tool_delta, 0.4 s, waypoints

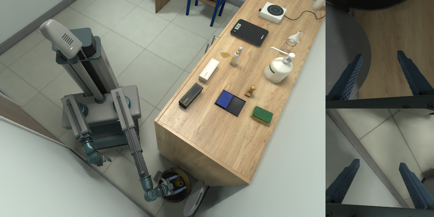R -442 1379 183, 0 100 0, 96 0 28, 80. L 125 1254 44, 82 47 33, -37 0 93, 70. Camera 1745, 0 91 42, 100 0 0

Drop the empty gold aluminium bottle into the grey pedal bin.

R500500500 L497540484490495500500
